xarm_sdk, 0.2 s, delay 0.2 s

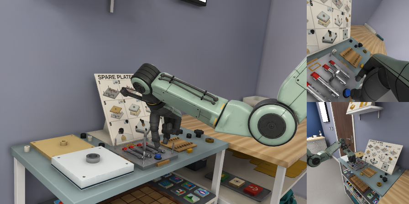R 604 87 75, 1 -5 -100, 17 -98 5, 13, tips 19 34 148, 20 79 150, 9 52 82, -13 49 73. Base. Camera -4 691 377, 73 -66 -19, -65 -75 9
arm.set_servo_cartesian([604.3, 86.9, 75.3, 176.9, -0.2, 10.0])
arm.set_gripper_position(95)
arm.move_thumb(19.4, 33.6, 148.3)
arm.move_index(20.4, 78.6, 150.3)
arm.move_middle(8.6, 52.5, 81.7)
arm.move_ring(-13.5, 48.7, 73.1)
base.move(0.0, 0.0, 0.0)

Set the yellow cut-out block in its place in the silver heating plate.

arm.set_servo_cartesian([607.4, 1.4, 103.4, 177.0, -0.3, 8.3])
arm.set_gripper_position(161)
arm.move_thumb(19.5, 28.6, 148.3)
arm.move_index(19.9, 84.3, 149.3)
arm.move_middle(7.9, 53.3, 87.5)
arm.move_ring(-13.5, 48.7, 79.1)
